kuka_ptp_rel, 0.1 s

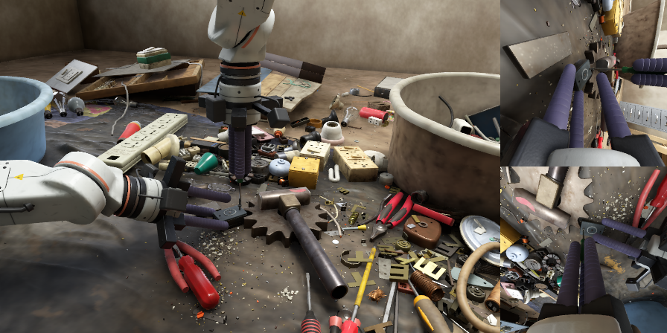R joints 106 4 31 62 -22 -63 -63, 731 -104 108, 0 0 -100, -94 -35 0, 10. L joints 32 22 119 86 -164 -30 -49, 697 -77 32, 70 -56 -44, 35 -27 90, 40. Torso joints 30. Camera 186 -320 388, 85 31 -42, 35 -94 2

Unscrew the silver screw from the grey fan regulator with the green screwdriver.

R: PTP_REL {A1 -0.66, A2 0.87, A3 1.84, A4 -0.06, A5 -2.04, A6 -0.91, A7 -8.78}
R: GRIP(1.5)
L: GRIP(28.3)
